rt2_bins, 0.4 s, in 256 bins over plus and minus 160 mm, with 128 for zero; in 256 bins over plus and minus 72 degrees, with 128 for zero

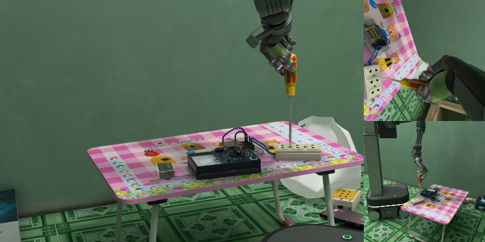R 274 -413 512, -43 -36 -83, 74 -67 -8, 16, tips 16 36 112, 25 66 113, 2 69 115, -12 46 59, -26 43 54. Camera -176 918 766, 47 -85 -26, -88 -47 -5

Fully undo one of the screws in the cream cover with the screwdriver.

0 126 130 128 128 128 188 251 128 128 128 128 128 128 128 128 128 128 128 128 128 128 128
